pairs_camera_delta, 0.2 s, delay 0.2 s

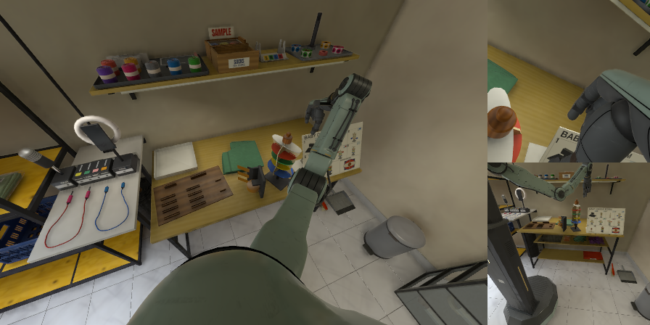R 312 -174 762, -3 65 76, -6 -76 65, 42, tips 20 14 149, 19 98 150, 8 53 89, -13 49 80. Base. Head -11 48. Camera 1663, 0 -67 -74

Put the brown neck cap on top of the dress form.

position x=+7 y=+1 z=+1 rotation rx=+0.3 ry=+0.3 rz=-0.2 grip=+1 thumb thumb_x=+0 thumb_y=-1 thumb_z=+0 index index_x=+0 index_y=+0 index_z=+0 middle middle_x=+0 middle_y=+0 middle_z=+0 ring ring_x=+0 ring_y=+0 ring_z=-1 | base forward=+0 left=+0 turn_left=+0.0
